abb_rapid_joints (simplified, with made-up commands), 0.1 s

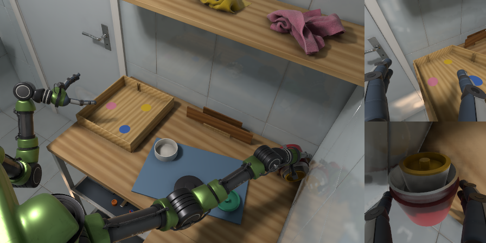R joints 20 59 44 -15 -32 -146, 895 -513 80, 57 -7 -82, -62 62 -48, 126, tips 0 -75 145, 12 74 146, -12 73 147. L joints 40 13 130 76 -106 43, 560 351 177, 97 -14 -20, -21 -92 -34, 126, tips 0 75 145, 12 -74 147, -12 -74 147. Torso joints 431. Base. Camera 40 -580 1071, 54 40 -74, 63 -77 5
T_ROB_R: MoveAbsJ [20.0,58.6,44.5,-14.6,-32.4,-145.7], v10, fine, tool0;
T_ROB_R: g_MoveTo 126.1;
T_ROB_R: Set_thumb [0.0,-75.4,145.3];
T_ROB_R: Set_index [11.5,74.2,146.5];
T_ROB_R: Set_middle [-11.5,73.5,146.6];
T_ROB_L: MoveAbsJ [39.7,12.8,130.1,75.5,-106.2,42.7], v10, fine, tool0;
T_ROB_L: g_MoveTo 126.1;
T_ROB_L: Set_thumb [0.0,75.2,145.4];
T_ROB_L: Set_index [11.5,-74.1,146.5];
T_ROB_L: Set_middle [-11.5,-74.1,146.5];
Set_torso [431.0];
Set_base [0.0,0.0,0.0];

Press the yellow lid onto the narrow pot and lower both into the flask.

T_ROB_R: MoveAbsJ [19.9,61.2,37.0,-17.2,-27.6,-142.7], v300, fine, tool0;
T_ROB_R: Set_thumb [0.0,-74.6,145.2];
T_ROB_R: Set_index [11.5,74.4,146.4];
T_ROB_R: Set_middle [-11.5,73.8,146.4];
T_ROB_L: MoveAbsJ [39.7,12.8,130.0,75.5,-106.2,42.7], v10, fine, tool0;
Set_base [0.0,0.1,0.0];
